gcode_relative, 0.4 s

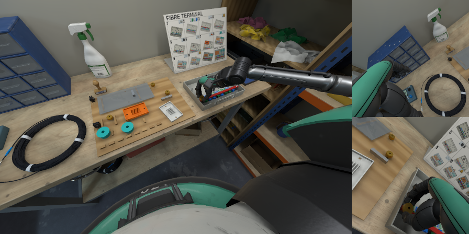R 442 -273 956, -1 2 -100, 98 21 -1, 17, tips 15 31 124, 23 61 125, 6 64 126, -10 40 58, -21 40 52. L 361 378 1301, 0 -1 -100, -99 -16 0, 96, tips 15 12 123, 21 -106 124, 4 -106 125, -13 -107 122, -28 -104 102. Base. Head -18 52. Camera 95 -23 1364, 54 -19 -82, -30 -95 2

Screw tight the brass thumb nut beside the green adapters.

T1 G91 G1 X2.1 Y-1.0 Z-0.5 A-0.7 B0.1 C-42.6 S2.6
T1 M100 (thumb) -0.1 -4.6 1.2
T1 M100 (index) 0.7 2.0 1.1
T1 M100 (middle) 0.1 2.2 0.4
T1 M100 (ring) 0.4 1.7 0.5
T1 M100 (little) -0.3 0.9 -0.2
